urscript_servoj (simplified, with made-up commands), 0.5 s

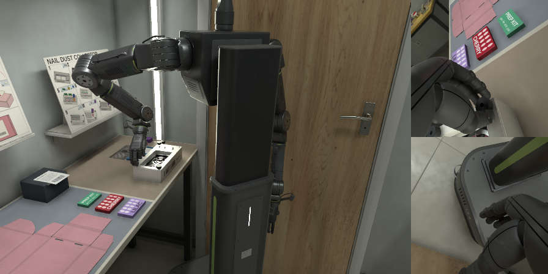R joints 2 22 -118 38 -31 -17 26, 0 -291 511, 29 -49 -82, -41 71 -57, 81, tips 13 -10 103, 18 89 104, 3 90 105, -11 90 102, -24 88 86. L joints 77 47 -132 113 82 -77 -144, 260 277 838, 0 -1 -100, 84 -55 0, 13, tips 13 -26 104, 21 -52 105, 5 -53 105, -8 -35 47, -18 -35 43. Torso joints 829. Base. Camera -882 587 1400, 81 -46 -36, -48 -88 2
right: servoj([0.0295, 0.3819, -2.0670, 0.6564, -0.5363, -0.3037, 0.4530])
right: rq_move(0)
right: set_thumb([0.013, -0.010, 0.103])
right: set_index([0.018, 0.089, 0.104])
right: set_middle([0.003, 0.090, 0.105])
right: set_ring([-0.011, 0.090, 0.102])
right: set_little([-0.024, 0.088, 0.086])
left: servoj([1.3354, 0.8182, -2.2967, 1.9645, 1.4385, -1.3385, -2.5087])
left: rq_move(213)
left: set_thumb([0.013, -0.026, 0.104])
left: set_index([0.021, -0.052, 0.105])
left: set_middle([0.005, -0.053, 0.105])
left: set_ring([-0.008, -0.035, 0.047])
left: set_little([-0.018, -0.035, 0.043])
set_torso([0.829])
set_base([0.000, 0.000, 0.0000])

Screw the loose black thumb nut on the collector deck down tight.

right: servoj([0.0268, 0.3789, -2.0636, 0.6486, -0.5435, -0.2997, 0.4580])
left: servoj([1.2745, 1.0156, -2.1744, 1.8596, 1.7637, -1.1271, -2.2281])
left: rq_move(189)
left: set_thumb([0.013, -0.022, 0.104])
left: set_index([0.021, -0.056, 0.106])
left: set_middle([0.005, -0.056, 0.106])
left: set_ring([-0.008, -0.035, 0.048])
